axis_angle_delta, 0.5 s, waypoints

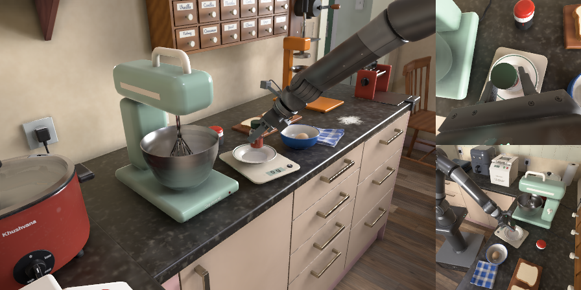R 693 -114 100, 66 3 -75, 4 -100 0, 43. Camera 275 722 510, 50 -75 -43, -84 -54 -4

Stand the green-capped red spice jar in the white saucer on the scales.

position: 0.0 -0.2 0.0; rotation: -0.52 -0.14 -0.85 0.4; gripper: 3.9
